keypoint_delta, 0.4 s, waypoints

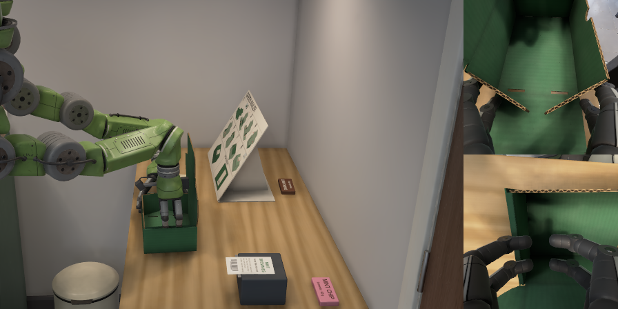R -136 789 1445, 4 100 0, -18 1 98, 20, tips 18 -18 128, 18 18 130, -18 19 130, -18 -18 130. L -176 830 1627, 14 71 -69, -98 0 -20, 126, tips 18 76 145, 18 -84 141, -18 -69 147, -18 69 147. Base. Camera 861, 2 37 93, 100 -4 0

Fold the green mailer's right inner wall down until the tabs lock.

R497500496504500499502499508t500497506i500500500m500500499r500499501 L501500500500501500500500500t500499501i500504502m500501500r500499500 B500500500
